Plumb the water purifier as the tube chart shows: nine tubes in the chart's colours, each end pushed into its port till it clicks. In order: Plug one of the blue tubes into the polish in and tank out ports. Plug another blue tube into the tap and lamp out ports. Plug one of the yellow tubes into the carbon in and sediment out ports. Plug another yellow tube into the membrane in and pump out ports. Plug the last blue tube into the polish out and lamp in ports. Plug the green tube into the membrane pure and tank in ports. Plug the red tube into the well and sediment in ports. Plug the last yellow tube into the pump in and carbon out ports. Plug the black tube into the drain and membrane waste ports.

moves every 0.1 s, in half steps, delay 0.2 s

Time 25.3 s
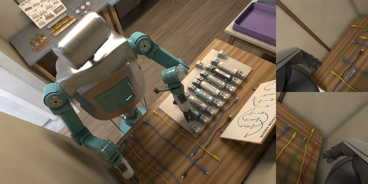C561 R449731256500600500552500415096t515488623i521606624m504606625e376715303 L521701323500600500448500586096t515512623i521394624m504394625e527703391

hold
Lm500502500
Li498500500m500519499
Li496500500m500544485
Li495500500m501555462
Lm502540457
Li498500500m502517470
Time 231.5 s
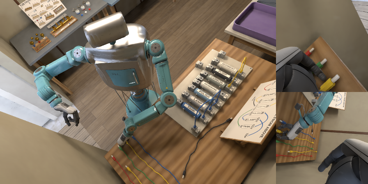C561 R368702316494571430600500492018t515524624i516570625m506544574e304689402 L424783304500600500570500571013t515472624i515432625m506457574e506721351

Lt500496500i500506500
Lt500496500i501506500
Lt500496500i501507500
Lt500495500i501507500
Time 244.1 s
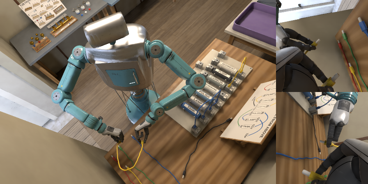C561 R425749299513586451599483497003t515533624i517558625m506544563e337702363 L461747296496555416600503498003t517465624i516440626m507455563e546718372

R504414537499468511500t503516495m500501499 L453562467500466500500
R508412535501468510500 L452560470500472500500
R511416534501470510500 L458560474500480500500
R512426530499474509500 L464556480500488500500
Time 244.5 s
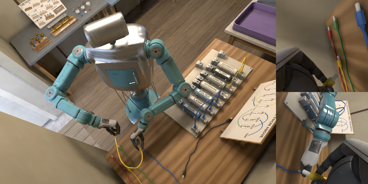C561 R425729308518587454597492523003t515533624i517558625m506545563e335692362 L453763288521556420596504528003t517465624i515440626m507455563e526735373

R510440524498478507500 L470550487
R506458517499484504500 L479542494
R503476509501492504500 L489532497
L494520500
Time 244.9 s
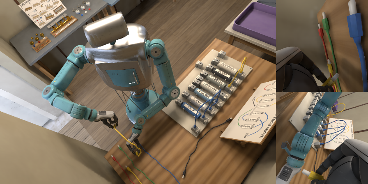C561 R427713314521588457591499542004t516533624i517558625m506545563e337684359 L445775284529556422593504537003t517465624i515440626m507455563e511742374

L496510501
R500500500
L500504500
hold
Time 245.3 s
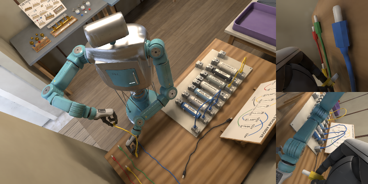C561 R427710316521588458589500545004t516533624i517558625m506545563e338682358 L444780284529555422593504537003t516465624i515440626m507455563e507743375

hold
hold
hold
L500500500500500500500
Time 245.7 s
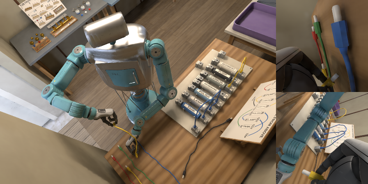C561 R427710316521588458589500545004t516533624i517558625m506545563e338682358 L444780284529556422593504537003t516465624i515440626m507455563e507743375

hold
hold
hold
hold
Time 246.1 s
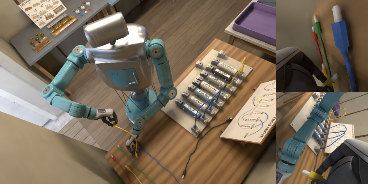C561 R427710316521588458589500545004t516533624i517558625m506545563e338682358 L443780284529555422593504537003t516465624i515440626m507455563e507743375

L500502500503500501500t501490497i502510497
L501502502507500502500t500499500i500501500
L503498501519500506500t500501500i500499500
L500496500528500509500t500501500i500499500
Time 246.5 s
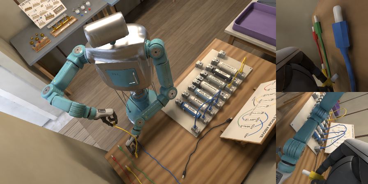C561 R427710316521588458589500545004t516533624i517558625m506545563e338682358 L443780284529556422593504537003t516465624i515440626m507455563e507743375

L500492500532500513500t500502500i500498500
L500492500534500514500t500504500i499496500m500500502
L500492500529500511500t500509500i500492500m500501505
Rt504516495 L500494500522500509500i500493499m500503506
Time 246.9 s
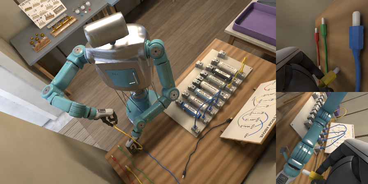C561 R427710316521588458589500545004t516533624i517558625m506545563e338682358 L444780284524573436592504538007t516468625i515438626m507455563e510739369

Li500496499m500500505
L500500500504500501500m500499504
Lm500500503
Lm499500502
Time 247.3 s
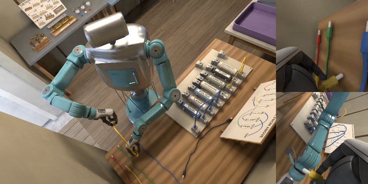C561 R427710316521588458589500545004t517533624i517558625m506545563e338682358 L443779285519582446592504539017t516476625i515431625m507456569e512735365

Lm499500502
Lm500500502
Lm500500502
Rt501516495 Lm500500502
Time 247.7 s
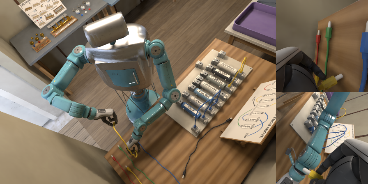C561 R427710316521588458589500545004t518533624i517558625m506545563e338682358 L443779285520582446592503538018t516476625i515430625m506456572e511735365

hold
hold
hold
hold
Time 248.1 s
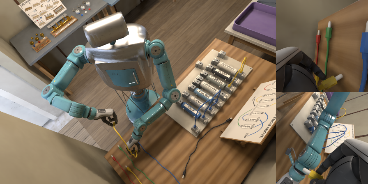C561 R427710316521588458589500545004t517533624i517558625m506545563e338682358 L443779285520582446592503538018t516476625i515430625m506457574e511735365

hold
hold
hold
hold
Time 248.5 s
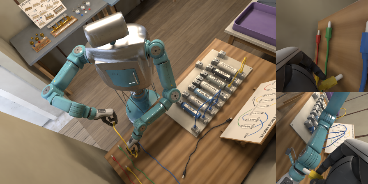C561 R427710316521588458589500545004t517533624i517558625m506545563e338682358 L443779285520582446592503538018t516476625i515430625m506457574e511735365

L501500504500498506500
L501500508501496510500
L501500510502496512500
L499498511500496513500
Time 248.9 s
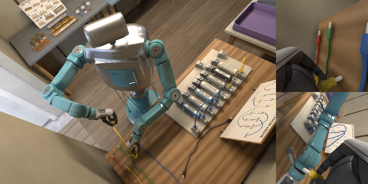C561 R427710316521588458589500545004t517533624i517558625m506545563e338682358 L443779286518583447592505539018t516476625i515430625m506457574e512735365

Rt500515495 L500500506501496508500
L501500502
hold
hold
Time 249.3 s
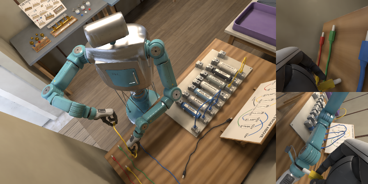C561 R427710316521588458589500545004t517533624i517558625m506545563e338682358 L443779287514584448590511542018t516476625i515430625m506457574e513737368

hold
hold
hold
hold
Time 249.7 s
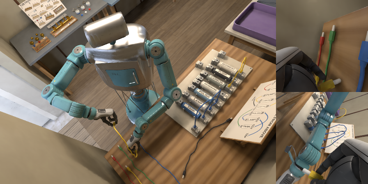C561 R427710316521588458589500545004t516533624i517558625m506545563e338682358 L443779287514584448590511542018t516476625i515430625m506457574e513737368

hold
hold
hold
hold
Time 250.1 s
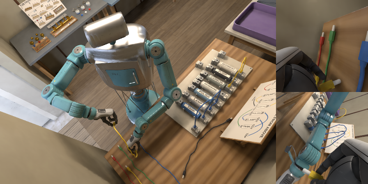C561 R427710316521588458589500545004t516533624i517558625m506545563e338682358 L443779287514584448590511542018t516476625i515430625m506457574e513737368

hold
hold
hold
hold
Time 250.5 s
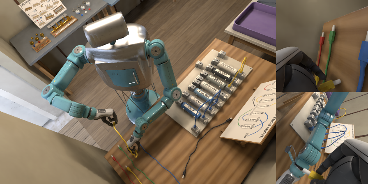C561 R427710316521588458589500545004t516533624i517558625m506545563e338682358 L443779287514584448590511542018t516476625i515430625m506457574e513737368

hold
hold
hold
hold
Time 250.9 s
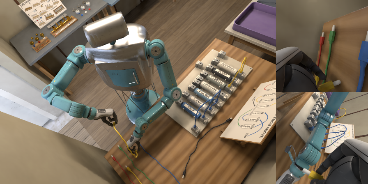C561 R427710316521588458589500545004t516533624i517558625m506545563e338682358 L443779287514584448590511542018t516476625i515430625m506457574e513737368

hold
hold
L502500499497502499500t500494500i500504500
L502500499496502495500
